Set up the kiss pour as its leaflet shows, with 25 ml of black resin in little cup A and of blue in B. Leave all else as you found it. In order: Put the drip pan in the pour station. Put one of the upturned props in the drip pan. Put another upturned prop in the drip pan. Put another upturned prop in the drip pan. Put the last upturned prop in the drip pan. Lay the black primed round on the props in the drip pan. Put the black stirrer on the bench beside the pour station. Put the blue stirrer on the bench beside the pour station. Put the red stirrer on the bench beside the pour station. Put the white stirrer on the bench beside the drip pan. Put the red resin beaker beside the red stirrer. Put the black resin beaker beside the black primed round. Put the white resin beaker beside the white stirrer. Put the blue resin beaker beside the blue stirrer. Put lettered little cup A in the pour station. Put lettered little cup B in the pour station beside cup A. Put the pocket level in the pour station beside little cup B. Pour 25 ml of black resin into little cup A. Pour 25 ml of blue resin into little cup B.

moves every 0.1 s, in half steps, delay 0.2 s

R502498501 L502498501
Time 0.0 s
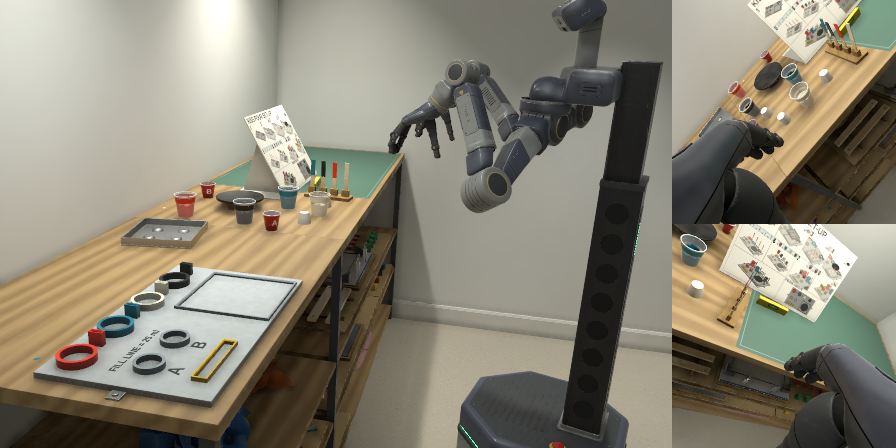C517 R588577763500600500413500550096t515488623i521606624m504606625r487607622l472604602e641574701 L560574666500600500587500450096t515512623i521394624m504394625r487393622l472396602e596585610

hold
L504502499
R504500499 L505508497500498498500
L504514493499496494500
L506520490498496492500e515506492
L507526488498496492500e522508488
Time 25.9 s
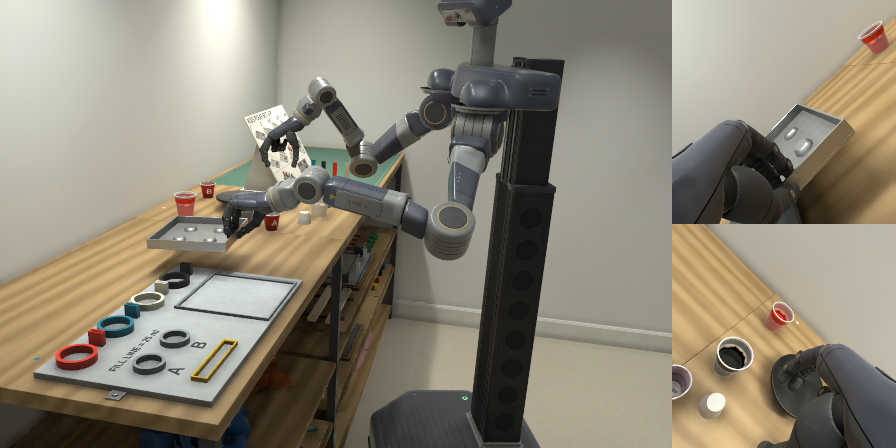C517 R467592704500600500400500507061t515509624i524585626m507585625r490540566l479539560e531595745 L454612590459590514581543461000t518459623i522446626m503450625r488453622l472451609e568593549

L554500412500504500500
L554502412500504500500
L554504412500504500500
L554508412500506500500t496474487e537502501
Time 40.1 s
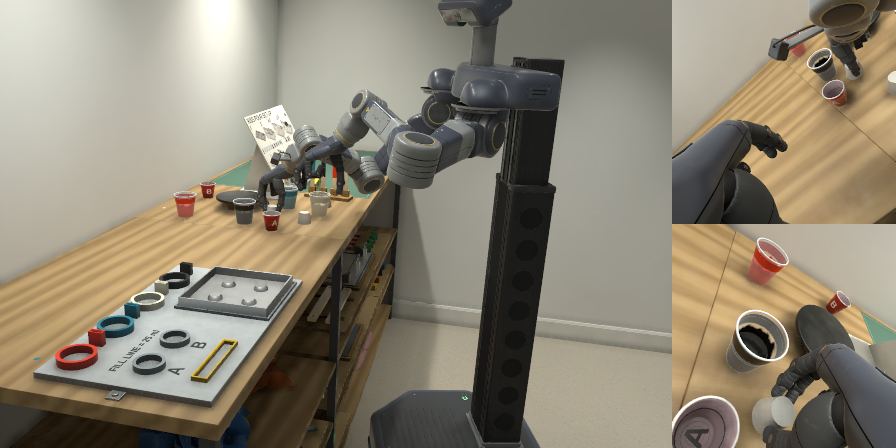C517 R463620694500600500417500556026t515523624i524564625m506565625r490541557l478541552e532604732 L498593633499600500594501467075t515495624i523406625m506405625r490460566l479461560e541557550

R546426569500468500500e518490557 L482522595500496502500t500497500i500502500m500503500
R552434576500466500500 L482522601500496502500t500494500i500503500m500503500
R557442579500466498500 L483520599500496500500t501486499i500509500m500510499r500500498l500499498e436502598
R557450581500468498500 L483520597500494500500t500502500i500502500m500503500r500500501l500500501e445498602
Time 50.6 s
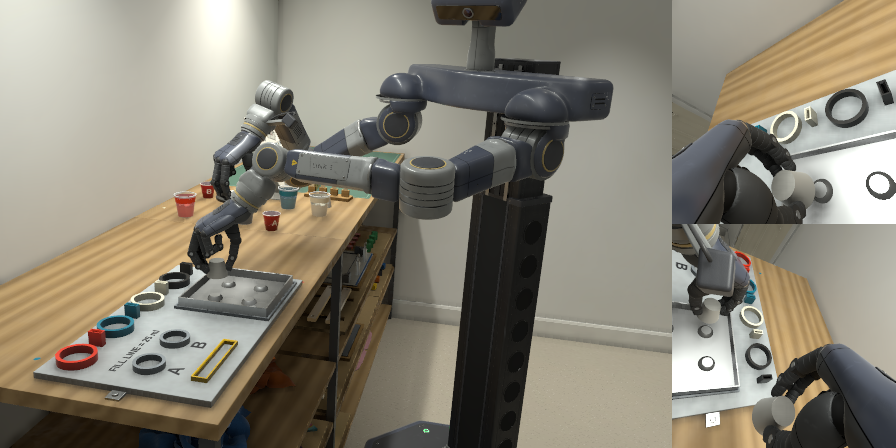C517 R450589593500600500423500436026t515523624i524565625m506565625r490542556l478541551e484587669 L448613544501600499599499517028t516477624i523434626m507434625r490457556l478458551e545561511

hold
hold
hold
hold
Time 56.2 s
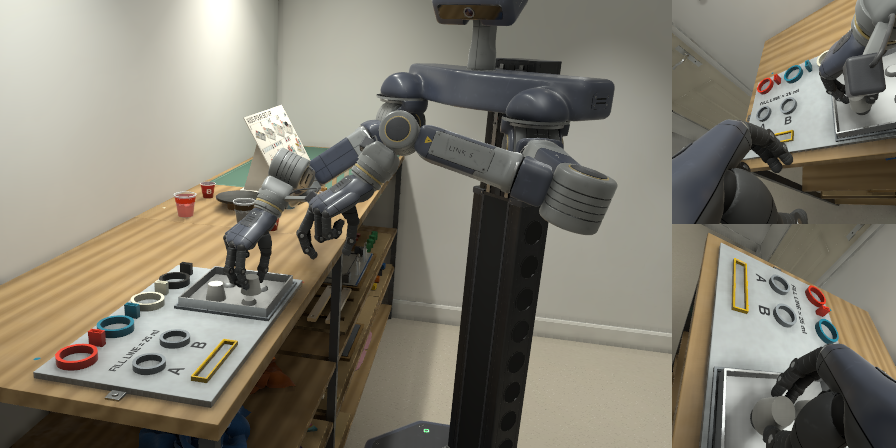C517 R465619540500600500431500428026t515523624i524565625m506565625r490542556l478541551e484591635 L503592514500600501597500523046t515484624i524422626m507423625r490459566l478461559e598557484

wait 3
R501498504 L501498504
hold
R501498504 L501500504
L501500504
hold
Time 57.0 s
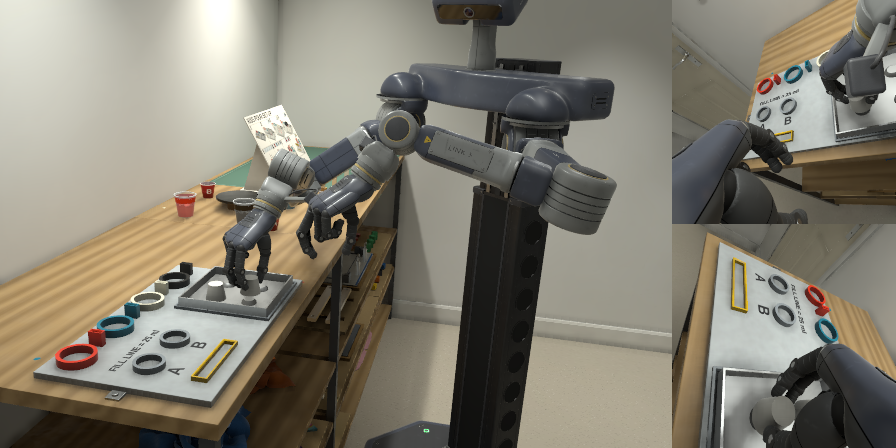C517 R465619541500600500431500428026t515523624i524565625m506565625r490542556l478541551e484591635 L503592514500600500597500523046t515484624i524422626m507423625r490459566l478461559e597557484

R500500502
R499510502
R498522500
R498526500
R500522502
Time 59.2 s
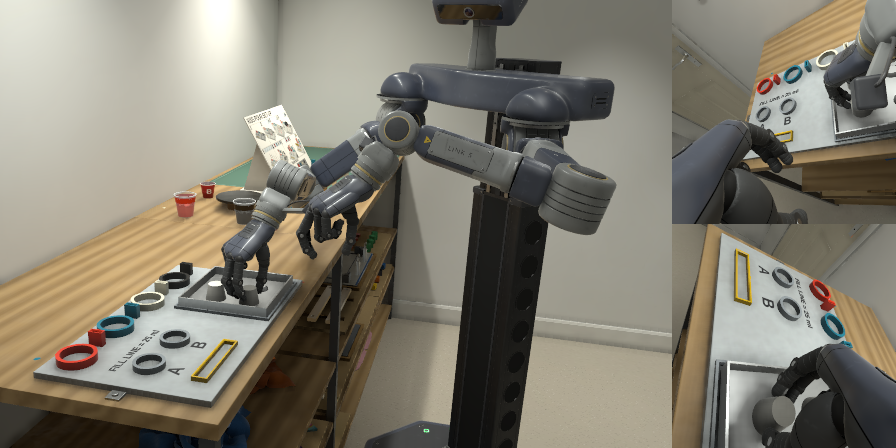C517 R464624540500600500431500428032t515520624i524567625m506568625r490542556l478541551e486594636 L503592514500600501597500523046t515484624i524422626m507423625r490459566l478461559e597557484

Rt500498500m500507500r500499506l500499503
Rl501498504
Rr500500503l501499504
Rr500500502l501499504
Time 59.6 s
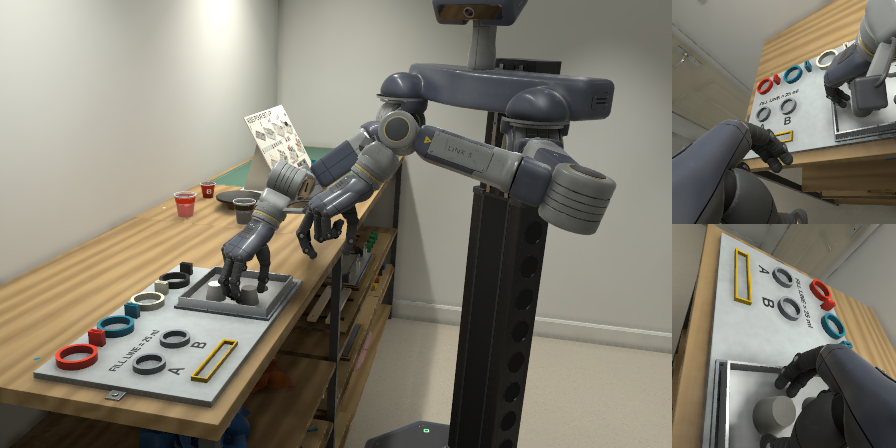C517 R464624540500600500431500428046t515516624i524577625m506577625r490540560l478540554e486594636 L503592514500600501597500523046t515484624i524422626m507423625r490459566l478461559e597557484

Rr500500502
R501484504r500500502l500500502
R501454504500502500500r500500502
R496432517500506500500r500500502
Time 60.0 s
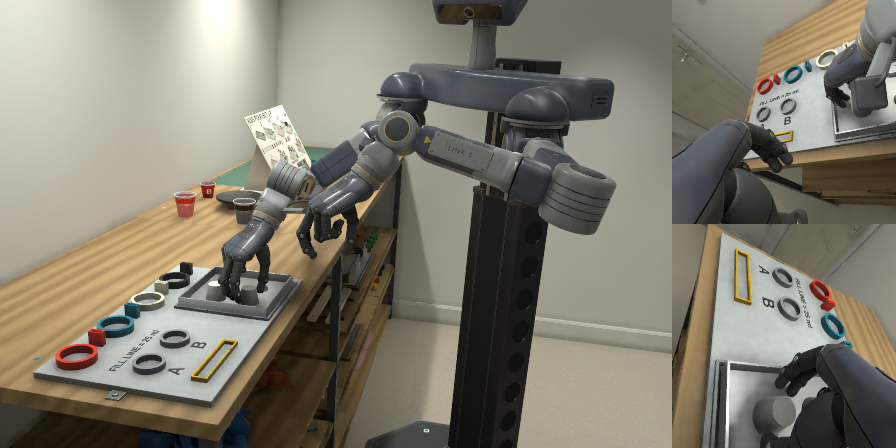C517 R464623540500600500431500428046t515517624i524577625m506577625r490540564l479539559e485594636 L503592514500600501597500523046t515484624i524422626m507423625r490459566l478461559e597557484

R487426540500514500500e478470512
R477432564500518500500
R470442578500520500500
R466454585500520500500
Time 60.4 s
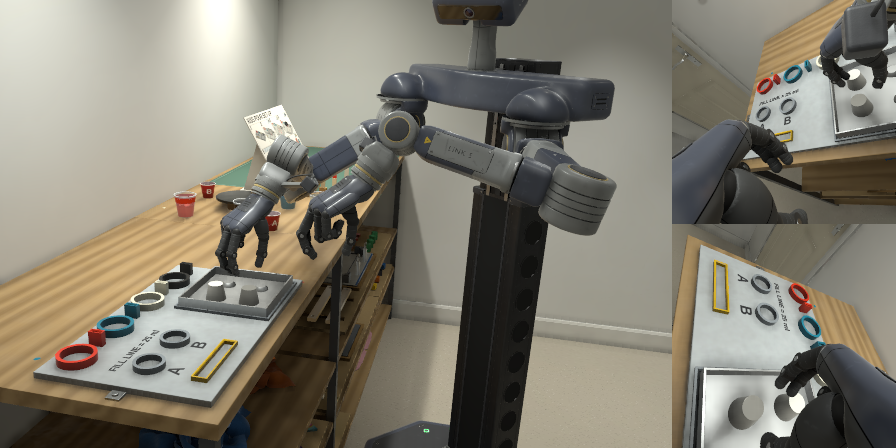C517 R461608548499600499424499434046t515517624i524577625m506577625r490540566l478539560e482588639 L503592514500600501597500523046t515484624i524422626m507423625r490459566l478461559e597557484

R466462589502518500500 L500498502
R465466591502516500500e497492554
R465470591502516500500e498492558
R466474593500516500500e504498557
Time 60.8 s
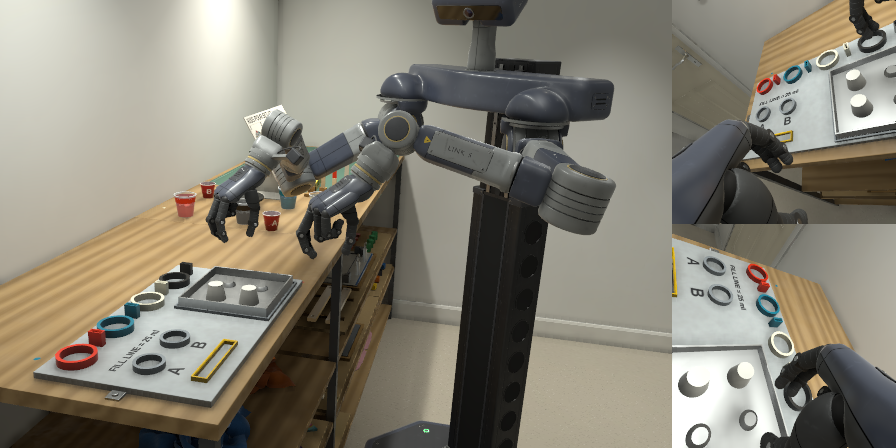C517 R454600565499600500417499444046t515517624i524577625m506577625r490540566l478539560e481588647 L503592514500600501597500523046t515484624i524422626m507423625r490459566l478461559e597557484

R466476593500514500500e508500556
R464480594502514500500e510498555
R463482592502514500500
R465484591500514500500
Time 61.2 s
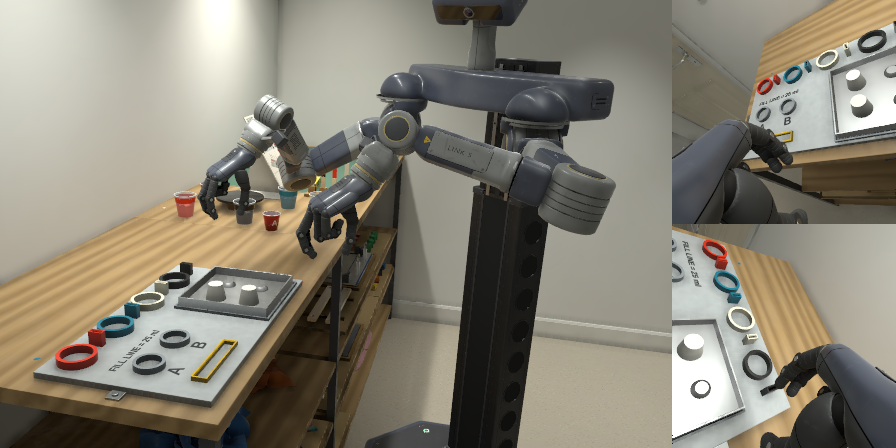C517 R445594587500600500410500456046t515517624i524577625m506577625r490540566l478539560e482587663 L503592514500600501597500523046t515484624i524422626m507423625r490459566l478461559e597557484

R466486593500512500500
R468490586500510500500
R474494570500508500500e516498537
R483498548502506500500
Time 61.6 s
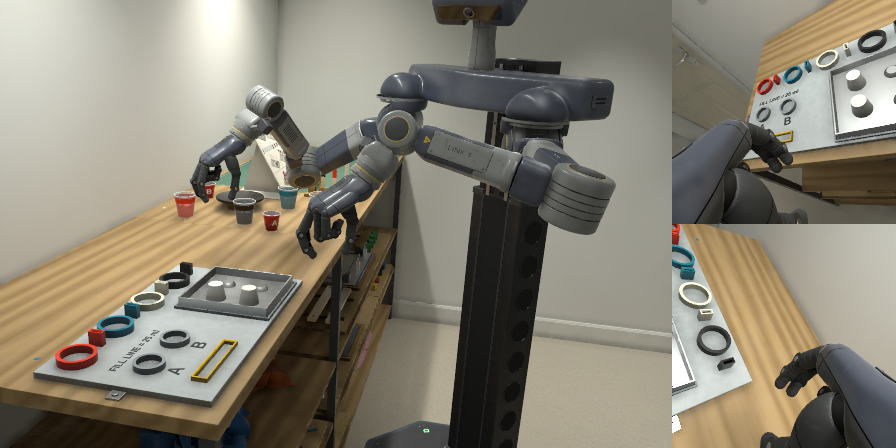C517 R437592607500600500407500464046t515517624i524577625m506577625r490540566l478539560e487589673 L503592514500600501597500523046t515484624i524422626m507423625r490459566l478461559e597557484

hold
R500498502
R502498500
hold
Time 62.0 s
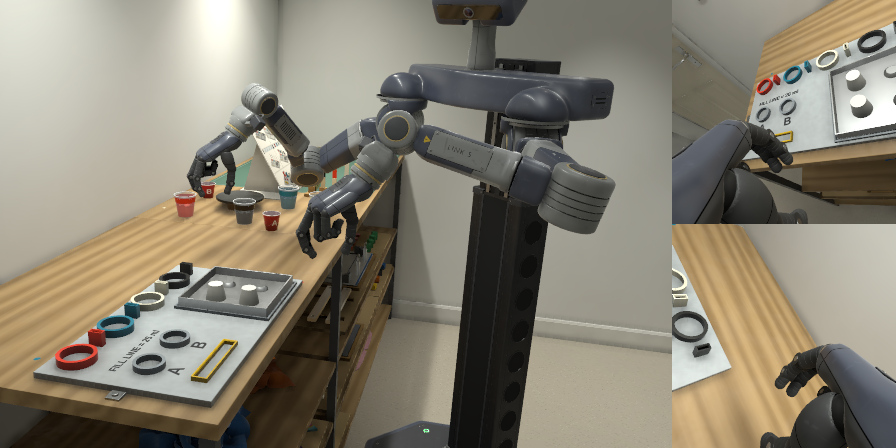C517 R435592613500600500406500467046t515517624i524577625m506577625r490540566l478539560e488588677 L503592514500600500597500523046t515484624i524422626m507423625r490459566l478461559e597557484

Re498492509
R502498500e497476521
Re496462532
Re496458532
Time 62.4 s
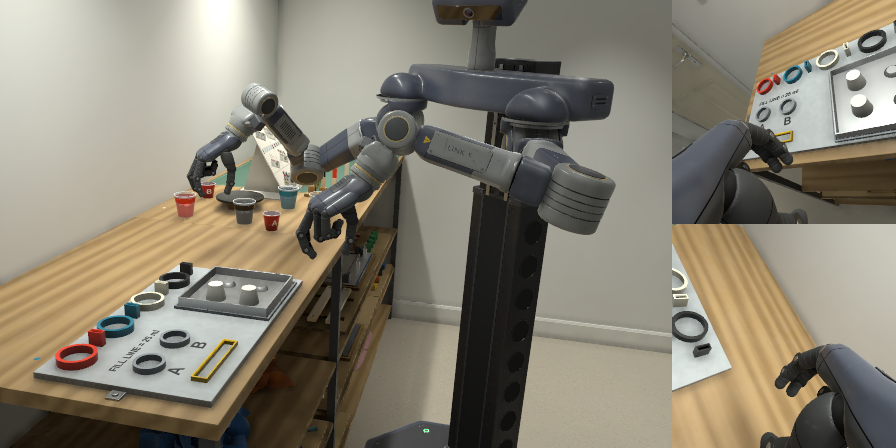C517 R435592613500600501406500467046t515517624i524577625m506577625r490540566l478539560e488588678 L503592514500600501597500523046t515484624i524422626m507423625r490459566l478461559e597557484

hold
hold
hold
hold
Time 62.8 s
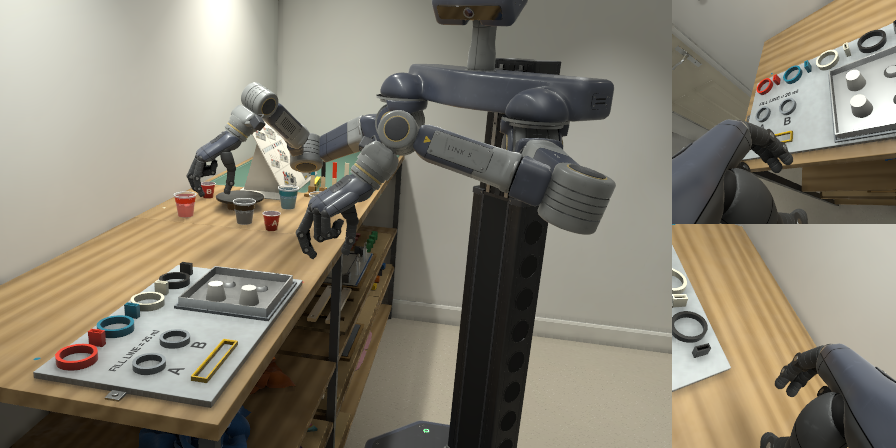C517 R435591613500600501406500467046t515517624i524577625m506577625r490540566l478539560e487580683 L503592514500600500597500523046t515484624i524422626m507423625r490459566l478461559e597557484

B497497500
B493493500
B489489500
R504498507498500500500 B486485500
B482481500
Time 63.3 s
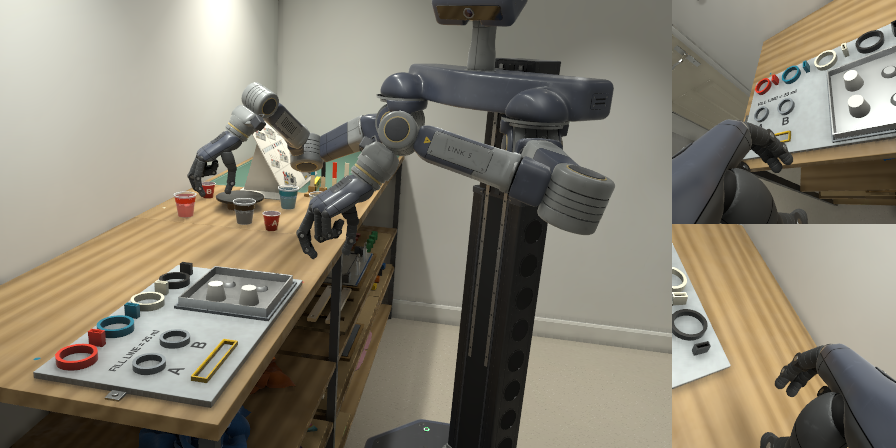C517 R436591616500600501406500467046t515517624i524577625m506577625r490540566l478539560e488581687 L504592517500600501597500523046t515484624i524422626m507423625r490459566l478461559e598557487

R501500504 B478477500
B474474499
B471471499
B468467500
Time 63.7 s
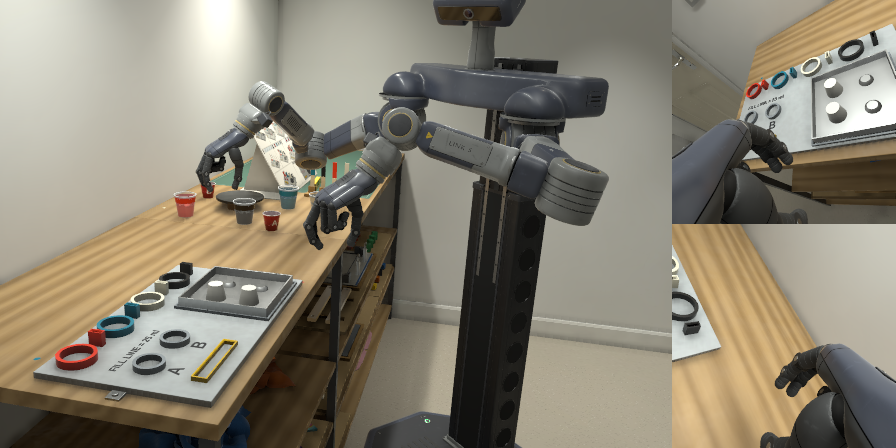C517 R439592630500600500406500467046t515517624i524577625m506577625r490540566l478539560e491581700 L507592531500600501597500523046t515484624i524422626m507423625r490459566l478461559e601557500

B466464500
B463461500
B460459499
B457456499
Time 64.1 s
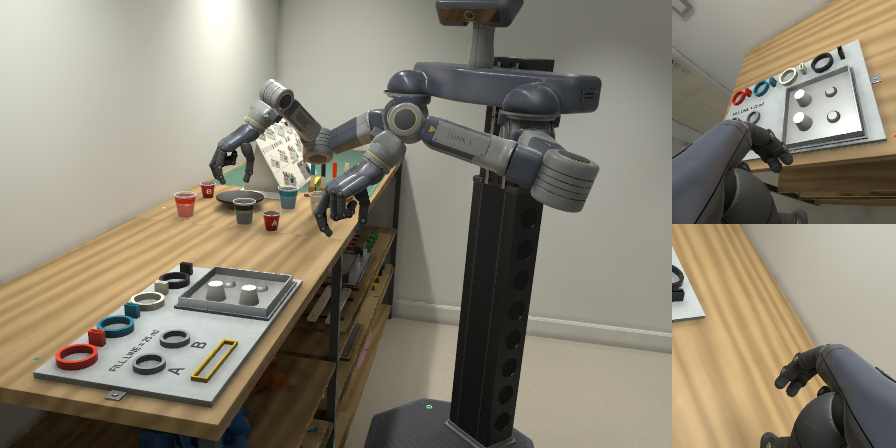C517 R443592651500600500406500467046t515517624i524577625m506577625r490540566l478539560e496581722 L511592552500600501597500523046t515484624i524422626m507423625r490459566l478461559e605557521

B455454499
B454452500
B453451500
B451450500
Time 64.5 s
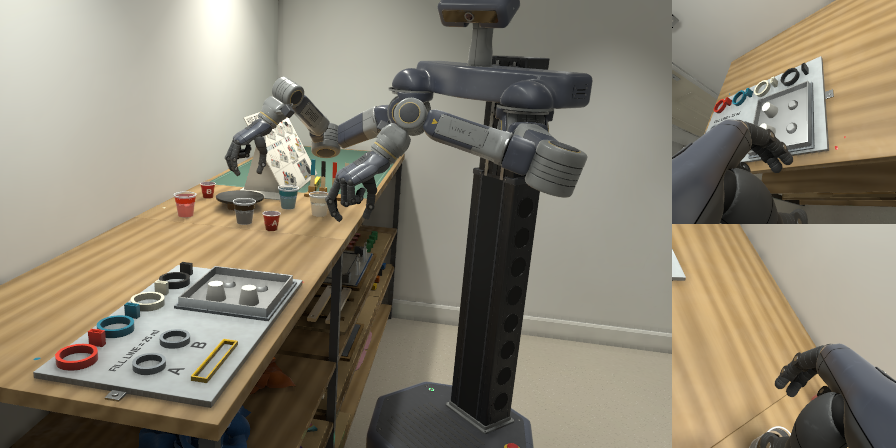C517 R449591675500600500406500467046t515517624i524577625m506577625r490540566l478539560e500581742 L516592576500600501597500523046t515484624i524422626m507423625r490459566l478461559e609557542

B450449499
R502498501 B449448499
B449447499
B449447500
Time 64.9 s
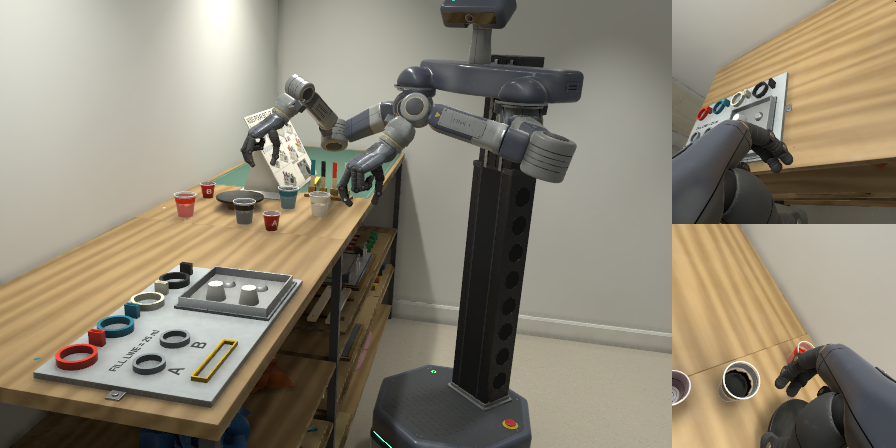C517 R456592710500600500406500467046t515517624i524577625m506577625r490540566l478539560e509581780 L524592611500600501597500522046t515484624i524422626m507423625r490459566l478461559e618557580

B449448500
B450449499
B451449499
B452450499
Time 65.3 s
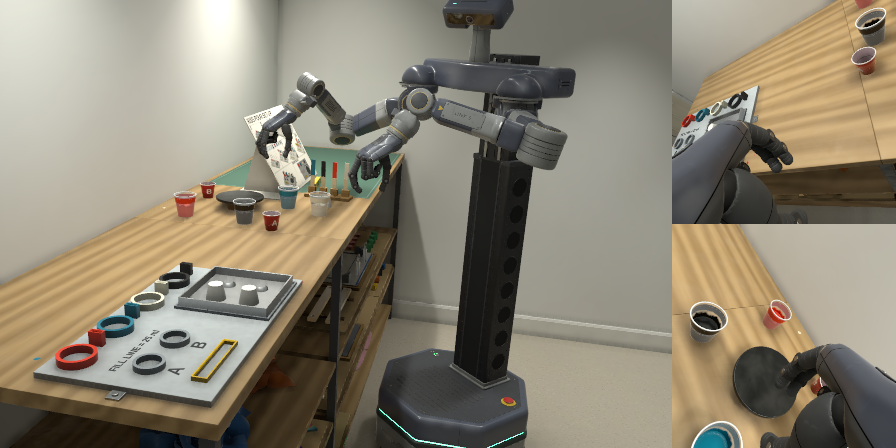C517 R462592738500600500406500467046t515517624i524577625m506577625r490540566l478539560e514581804 L530592639500600500597500522046t515484624i524422626m507423625r490459566l478461559e623557603

B453452500
B454454500
B456455500
B459457499
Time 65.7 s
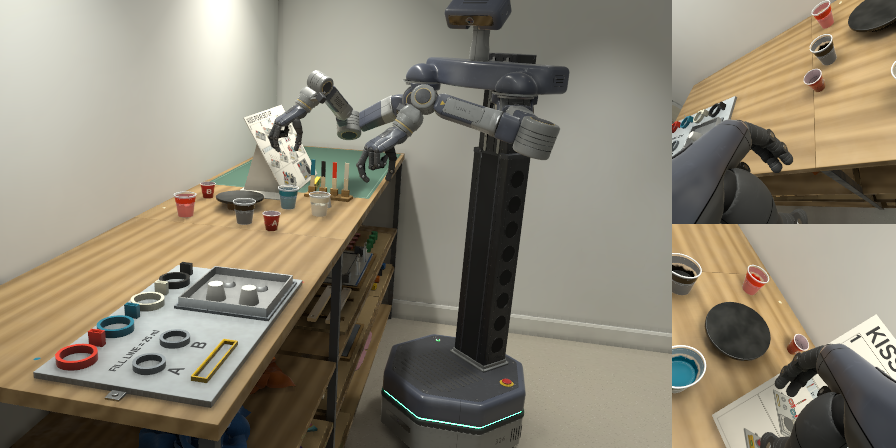C517 R469592771500600500405500467046t515517624i524577625m506577625r490540566l478539560e523581841 L537592672500600500597500522046t515484624i524422626m507423625r490459566l478461559e631557640

B462460499
B465464499
B467467500
B470469500
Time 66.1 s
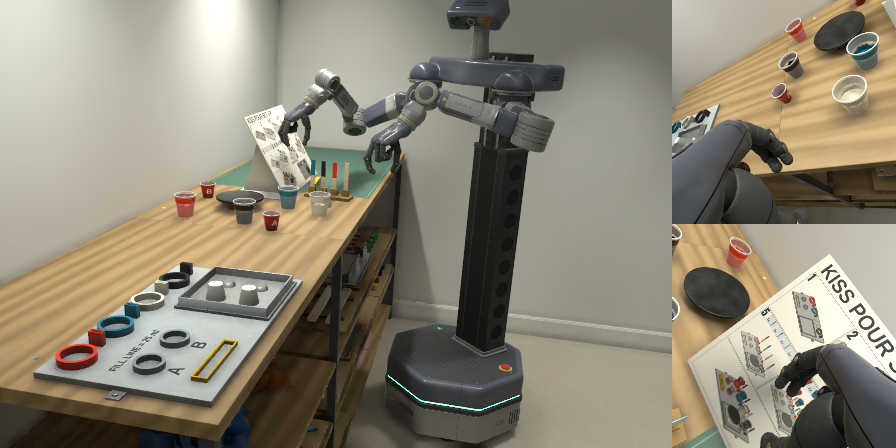C517 R474592793500600500405500468046t515517624i524577625m506577625r490540566l478539560e527581860 L541592694500600500598500522046t515484624i524422626m507423625r490459566l478461559e635557659

B473472500
B477476500
B481480500
B485484499
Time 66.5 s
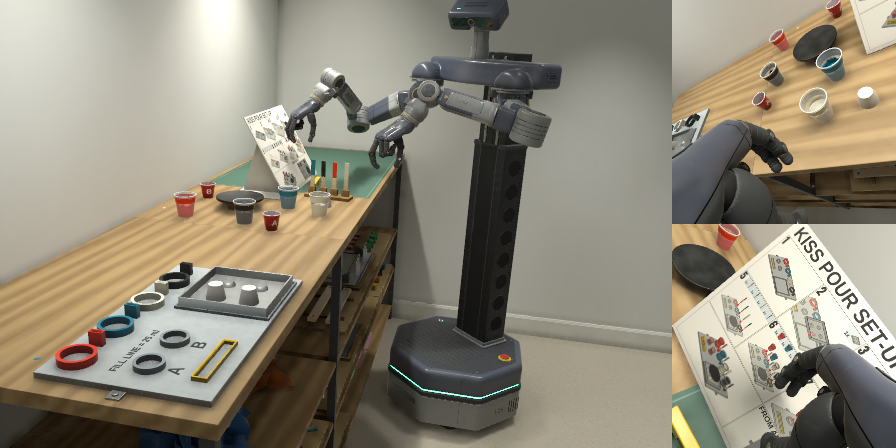C517 R479592813500600500405500468046t515517624i524577625m506577625r490540566l478539560e532581882 L546591713500600500598500522046t515484624i524422626m507423625r490459566l478461559e640557681

B488488499
B492492500
B496496501
hold
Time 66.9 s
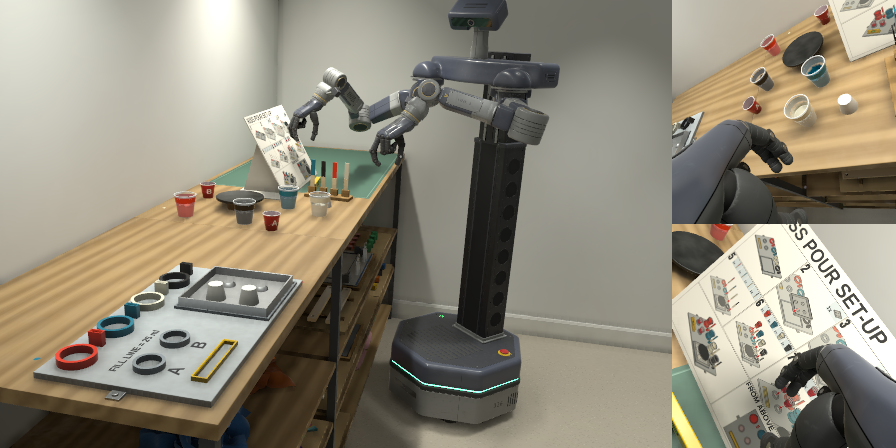C517 R480592821500600500405500468046t515517624i524577625m506577625r490540566l478539560e534581890 L547592721500600500598500522046t515484624i524422626m507423625r490459566l478461559e641557689

hold
hold
hold
hold
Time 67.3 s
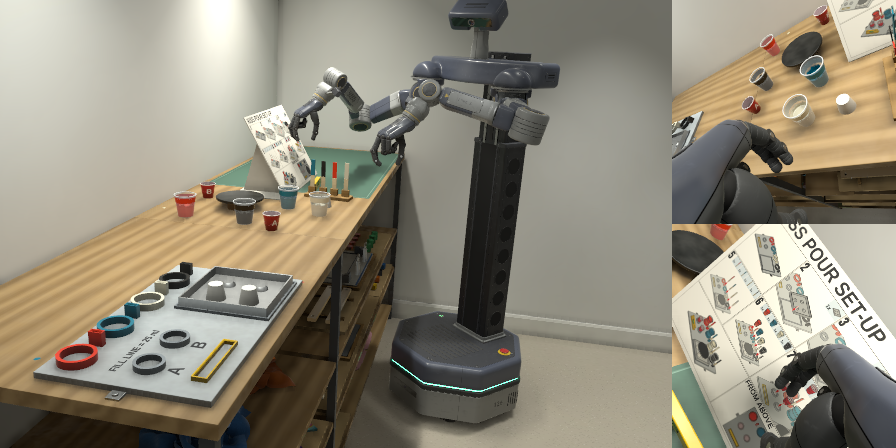C517 R480592820500600500405500468046t515517624i524577625m506577625r490540566l478539560e534581890 L548592721500600501598500522046t515484624i524422626m507423625r490459566l478461559e641557689

R513484526500514500500t500495500i500504500m500504500 L481508513t500504500i500496500m500496500
R523472550500530500500t500493500i500507500m500507500 L454520522t500507500i500493500m500493500
R527466574500536500500 L432526532
R529468592500536500500e525486543 L419526539500502500500e412502520
